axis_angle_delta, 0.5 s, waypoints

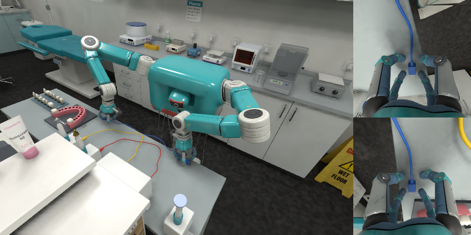R 309 -371 17, 0 -22 -98, 71 -68 15, 43, tips 0 -27 123, 29 0 123, 0 29 123, -28 0 123. L 335 168 17, 7 18 -98, -91 -39 -14, 41, tips 0 27 123, 26 0 124, 0 -28 123, -28 0 123. Base. Camera 860 376 695, -71 -36 -61, -49 87 5

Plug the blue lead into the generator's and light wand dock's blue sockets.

right position: 0.0 0.0 -0.8; gripper: 2.9; thumb: 0.0 0.8 0.0; index: -0.7 0.0 0.0; middle: 0.0 -0.7 0.0; ring: 0.9 0.0 0.0
left position: 0.1 0.0 -0.8; rotation: -0.45 -0.86 0.25 0.1; gripper: 2.5; thumb: 0.0 -0.9 0.0; index: -1.0 0.0 -0.1; middle: 0.0 0.9 0.0; ring: 0.9 0.0 0.0
base: 0.0 0.0 0.0
